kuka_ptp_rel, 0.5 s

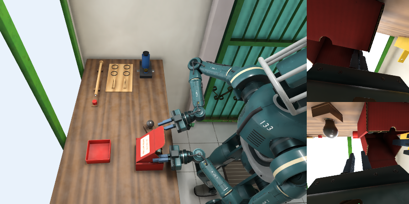R joints 59 56 -100 133 -22 -75 88, 456 -172 960, 95 8 -32, -14 97 -18, 20. L joints 19 10 -61 99 -56 -60 75, 508 -14 922, 99 -8 -11, 8 100 0, 2. Torso joints 428. Base. Camera 627 462 1878, -12 -66 -74, -99 13 5

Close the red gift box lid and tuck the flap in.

R: PTP_REL {A1 26.30, A2 7.27, A3 1.70, A4 -3.87, A5 55.32, A6 19.60, A7 -42.29}
R: GRIP(82.3)
L: GRIP(0.0)
